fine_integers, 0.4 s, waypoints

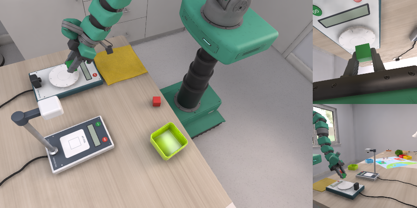R 673 -50 104, 64 -3 -76, 4 100 0, 29. Camera 691 509 685, -33 -41 -85, -87 48 11
67275,-4974,10357,561,24407,-158,2923

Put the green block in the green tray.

58866,9203,11630,-273,24461,97,1939
